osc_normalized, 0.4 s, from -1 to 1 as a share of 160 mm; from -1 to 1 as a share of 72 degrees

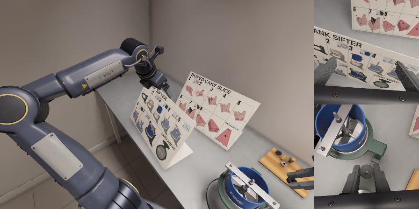R 438 -207 234, -8 47 -88, 98 18 1, 23. L 460 328 358, 49 -9 -87, -17 -98 0, 110. Base. Head 35 42. Camera 41 48 722, 61 43 -67, 57 -82 0

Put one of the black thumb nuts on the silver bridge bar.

[-0.471, 0.055, 0.216, -0.005, 0.000, 0.138, 1.00, -0.002, -0.001, 0.000, 0.000, 0.000, 0.000, -1.00, 0.000, 0.000, 0.000, 0.000, 0.000]
